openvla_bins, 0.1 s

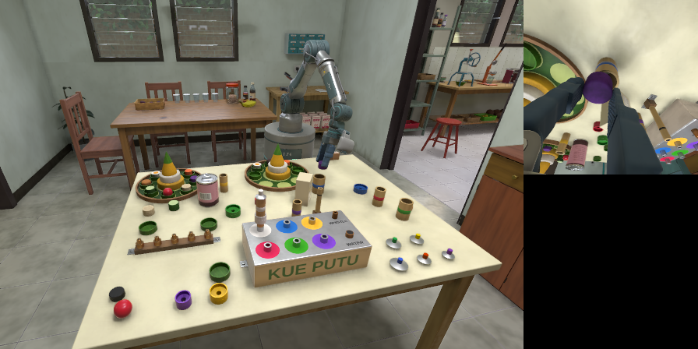R 299 -49 1308, -24 92 30, 25 36 -90, 43. Base. Camera 694, 1 -89 -45

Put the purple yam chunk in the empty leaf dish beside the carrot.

119 122 143 128 137 133 119 128 128 128
